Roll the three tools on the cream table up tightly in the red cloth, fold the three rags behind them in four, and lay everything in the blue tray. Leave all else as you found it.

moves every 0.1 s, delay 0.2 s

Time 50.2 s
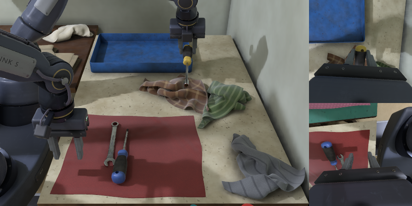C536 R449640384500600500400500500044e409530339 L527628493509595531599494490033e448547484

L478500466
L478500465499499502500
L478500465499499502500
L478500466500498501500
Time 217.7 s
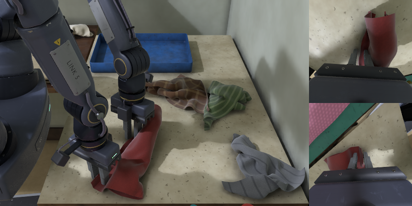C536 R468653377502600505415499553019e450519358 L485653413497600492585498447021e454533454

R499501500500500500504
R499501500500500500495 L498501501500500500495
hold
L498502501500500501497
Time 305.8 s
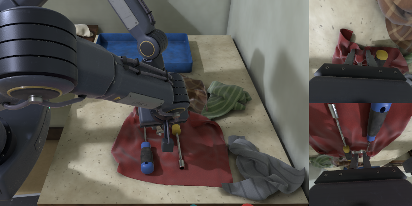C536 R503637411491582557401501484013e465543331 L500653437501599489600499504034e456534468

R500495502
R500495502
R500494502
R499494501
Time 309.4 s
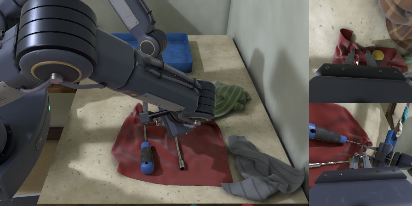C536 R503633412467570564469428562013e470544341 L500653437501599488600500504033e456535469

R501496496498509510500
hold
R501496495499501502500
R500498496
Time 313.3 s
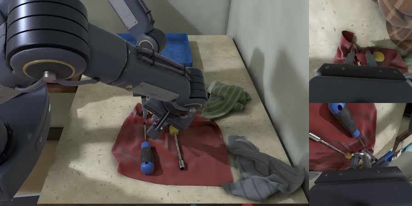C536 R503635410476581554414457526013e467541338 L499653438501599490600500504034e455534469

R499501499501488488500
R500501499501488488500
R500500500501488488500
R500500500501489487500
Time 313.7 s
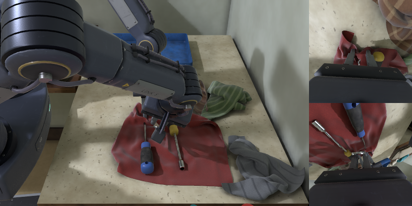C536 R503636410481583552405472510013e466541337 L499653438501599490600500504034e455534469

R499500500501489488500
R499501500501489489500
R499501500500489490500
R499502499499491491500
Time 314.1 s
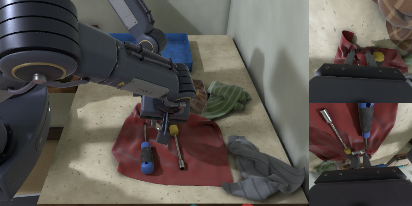C536 R503636410487585551401489494013e465540335 L499653438501599490600500504034e455534469

R499504499498493492500
R500506500497496495500
R499508499496498497500
R500509499495499499500
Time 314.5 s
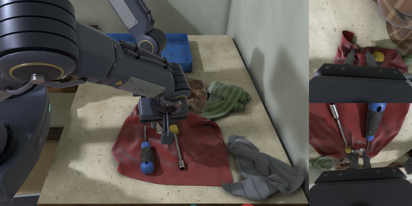C536 R503638410492587549401499484013e465540336 L499653438501599490600500504034e455534469

R499509499494500499500
R499509499494500499500
R499510499494500499500
R499510499494500499500
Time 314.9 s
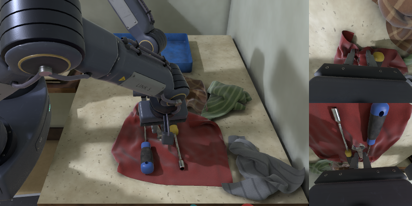C536 R503642410493590542401500483013e466539340 L499653438501599490600500504034e455534469

R499510499493500498500
R499510499493500498500
R499510499493500499500
R499510499493500499500
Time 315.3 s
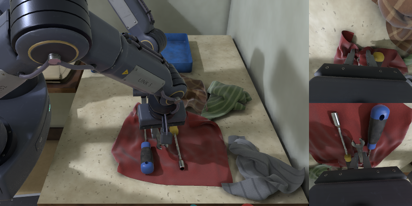C536 R503646409494594534401500484013e468539346 L499653439501599490600500504034e455534469

R499509499493500499500
R499508499494500499500
R500505500496500499500
R500503500497500499500
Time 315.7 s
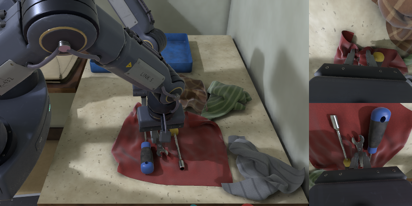C536 R503651409495597525401500484013e469538352 L499653439501599490600500504034e455534469

hold
hold
hold
hold
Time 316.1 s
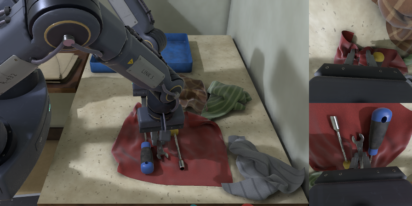C536 R503651409496597523401500484013e469538354 L499653439501599490600500504034e455534469

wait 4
L499501502500500500493
L499499502
L498495501499499500500
L498490500498498500504
L499487499497498500496
R499499500501500500500 L500487497496498500500
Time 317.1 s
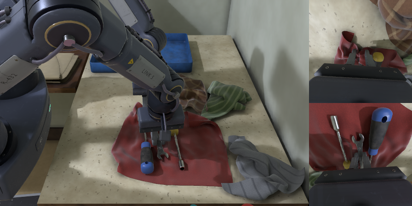C536 R503651409496597523401500484013e469538354 L499651439501599489600500505027e454533470

L500490493496497500500
R499498500502500500500 L500493490496497499505
R499497501 L500496487495497499500
R499497501502500500500 L501498486494497499500
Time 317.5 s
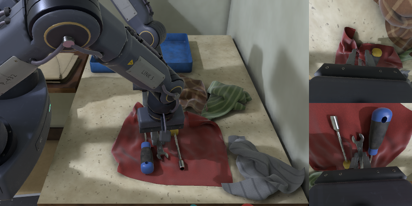C536 R503651409496597525401500484013e469538353 L499647436501599483600500509023e452531472

R499497501502500501500 L502500485494497499500
R499497500502500501500 L502500485494497499500
R499497501502500500500 L501501485495497499500
R499498501502500500500 L501502487496497500500
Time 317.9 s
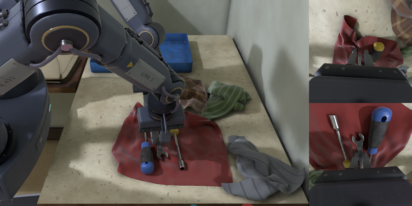C536 R503650409495596527401500484013e469539351 L500647430504597475599500514023e453532474

L500505488497498500500
R499499500501500500500 L501508491
L500510493499500499500
L500509495
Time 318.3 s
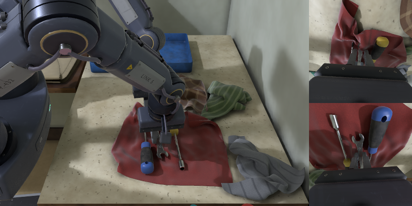C536 R503650409495596529401500484013e469539350 L501649425504596471599500516023e455534473

L499507496
L499504498
hold
hold
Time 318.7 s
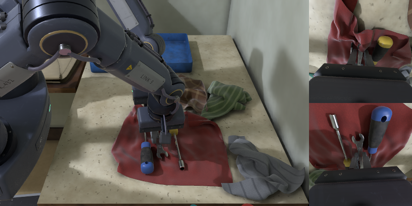C536 R503650409495596529401500484013e469539350 L501652424505596471599500516023e457536472

hold
hold
L499499497
L500497494500500501500
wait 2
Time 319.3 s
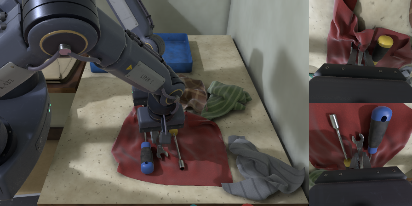C536 R503650409495596529401500484013e469539350 L501652423505596471599500516023e457536471

hold
L499500500499500500493
hold
hold
L499499500500500500504
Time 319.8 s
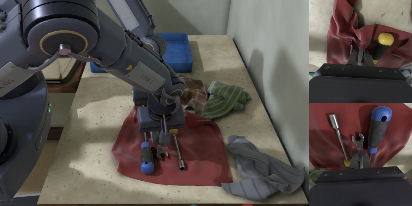C536 R503650409495595529401500484013e469539350 L501652422504595470599501516023e457537471

L499499500500500500504
L499499500500500500504
hold
hold
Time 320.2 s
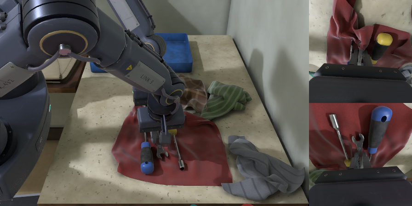C536 R503650409495595529401500484013e469539350 L501652422504595470599501516016e457537471

L499499500500500499504
L499499500500500499504
hold
hold
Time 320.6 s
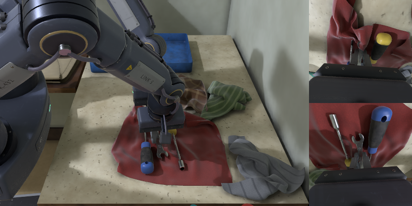C536 R503650409495595529401500483013e469539349 L501652422504595470599500516013e457537471

hold
hold
hold
hold
hold
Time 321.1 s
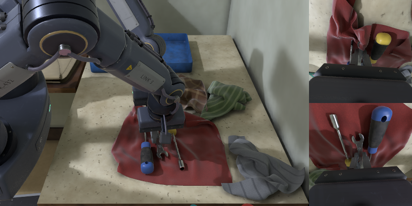C536 R503650409495595529401500484013e469539349 L501652422504595471599500516012e457537471

L499499500500500500504
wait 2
R499497500 L499497500
R499495500 L499494500
R499493500 L499493500
R499494500 L499493500
R499494500 L499492501
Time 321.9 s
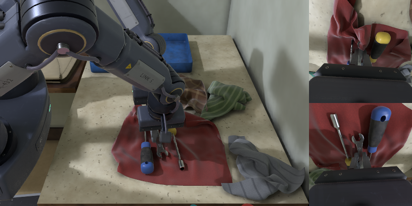C536 R503648409495595529401500484013e468538349 L501650422505595471599500516012e456536471

R499494500 L499492501
R499494500 L499492500
R499495500 L499492500
R500495500 L499492500
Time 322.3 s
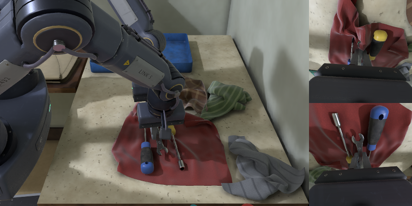C536 R503646409495595530401500484013e467537349 L501648422504596471599500516012e455534471

R500495500 L499492500
R500495500 L499491500
R499495500 L499491500
hold
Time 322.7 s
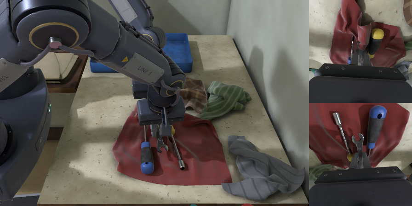C536 R503643409495595530401500483013e466536348 L501645422504596471599500516012e454533471

L499496500499500500500
hold
hold
hold
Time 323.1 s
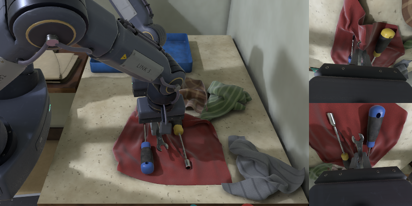C536 R503643409495595530401500484013e466535348 L501644422504596471599501516012e453532471

hold
hold
hold
R499499500
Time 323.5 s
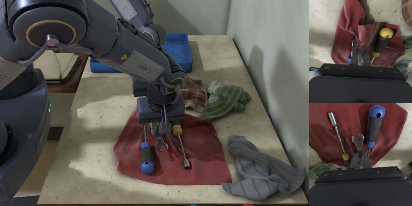C536 R503643409495595530401500484013e466535348 L501644422504596471599501516012e453532471

hold
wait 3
R499499500
hold
hold
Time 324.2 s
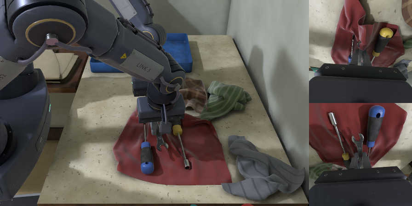C536 R503642409495595529401500484013e465535348 L501644422504596471599501516012e453532472

hold
R499500500500500500514
R499500500500500500509
hold
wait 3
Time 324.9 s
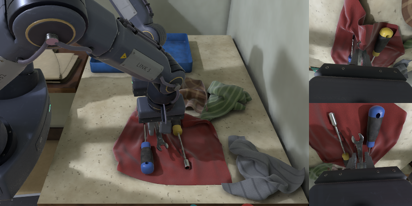C536 R503642409495596529401500484027e465535348 L501644422504595471599500516012e453532472

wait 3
R499500501501500500500
R499502502502500500500
R499503503505500501500
R499502505507500501500
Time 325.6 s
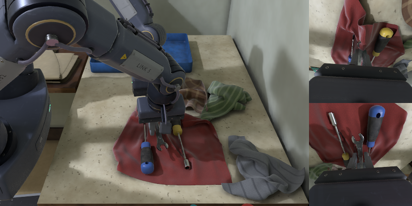C536 R503643409495595530401500484022e466535348 L501644422504595471599500516012e453532472

R498501505508500501500
R497501507509500501500
R498502508510500502500
R498503508510500502500
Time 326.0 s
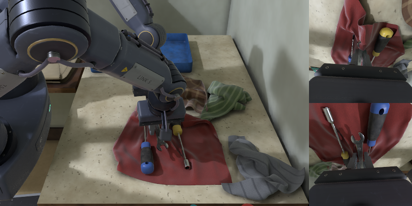C536 R503644412493591541401500484022e467539342 L501644422504595471599500516012e453532472

R498503508510500501500
R498502507509500501500
R498501505506500501500
R499500503503500501500
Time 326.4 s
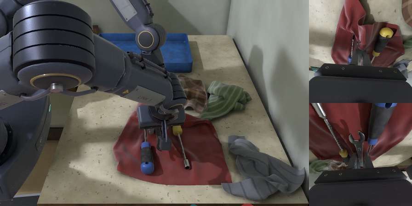C536 R502645415491584553401500484022e469546336 L501644422504595471599500516012e453532472

R499499502502500500500
hold
hold
hold
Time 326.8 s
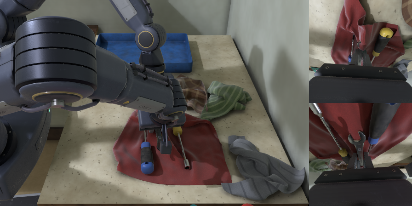C536 R502645415491583556401500484022e470548334 L501644422504595471599500516012e453532472

R499500500500500500478
hold
hold
hold
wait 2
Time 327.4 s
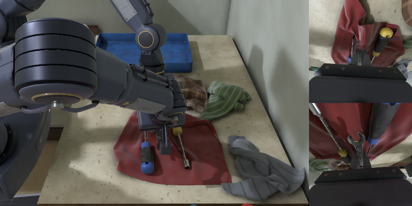C536 R502645415491582556401500484013e470548334 L501644422504595471599500516012e453532472

hold
hold
hold
hold
L499499500500500500526
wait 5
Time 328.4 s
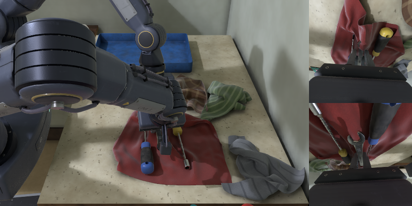C536 R502645415491582556401500484013e470548334 L501644422504595471599501516038e453532472

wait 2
L499499501
L499498502
L498497503499501500500
L498495505
L498494508499501499500
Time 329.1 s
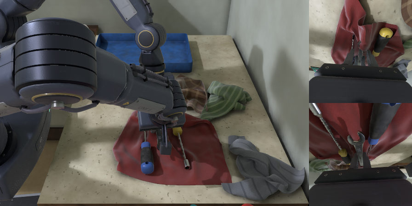C536 R502645415491582556401500484013e470548334 L501643422504595470599501516038e453532473

L497493510498501499500
L496494511498502499500
L497496512
L497498513499502500500
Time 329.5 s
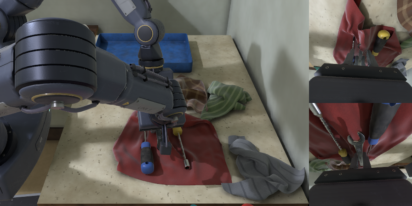C536 R502645415491582556401500484013e470548334 L500641426504595468599500514038e451531477

L497500514499502500500
L497501514499502500500
L497501512499502500500
L498503510499502500500
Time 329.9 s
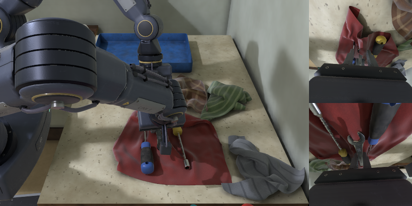C536 R502645415491583556401500484013e470548334 L499641432504594467599500511038e450531482

L498506507
L498509505
L498509502
L499507501
